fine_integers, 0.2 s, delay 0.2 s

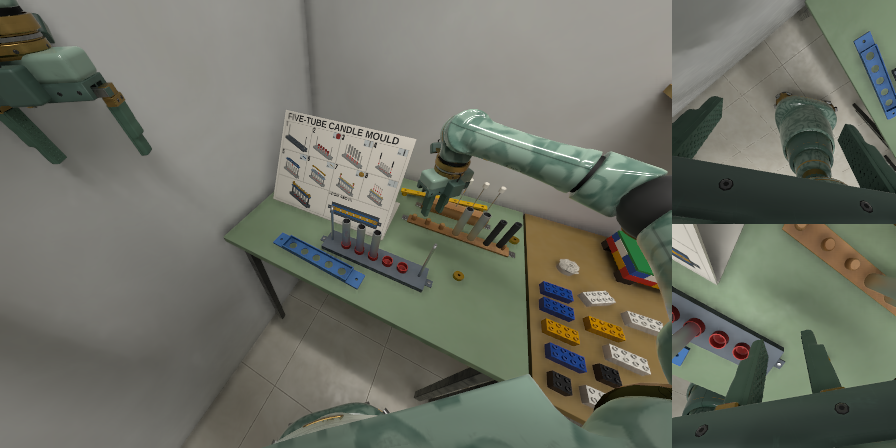R 508 -357 962, -2 -1 -100, 10 -99 1, 33. L 523 272 1201, 0 1 -100, 0 -100 -1, 110. Base. Camera 141 -16 1379, 66 -14 -74, -21 -98 0
50800,-35695,96208,31285,1615,-266,3285,52281,27247,120125,-31361,-21,0,11000,0,0,0

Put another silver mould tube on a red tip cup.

52027,-45462,95989,31238,1611,-243,3285,52290,27234,120117,-31354,-19,6,11000,-4,-1,3
